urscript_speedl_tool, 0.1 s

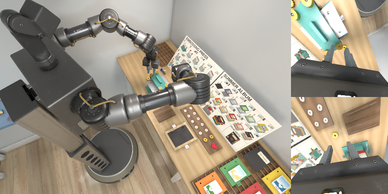R 180 893 579, 7 99 11, -95 10 -30, 46. L 11 855 769, 0 100 0, -94 0 33, 32. Base. Camera 1027, -3 84 54, 100 4 0

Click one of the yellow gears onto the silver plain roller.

speedl(in_tool([0.024, 0.003, 0.036, 0.29, -0.13, -1.62]), a=5) # right
rq_move(149) # right
speedl(in_tool([0.000, 0.000, 0.000, 0.00, 0.00, 0.00]), a=5) # left
rq_move(181) # left
set_base([0.000, 0.000, 0.00])
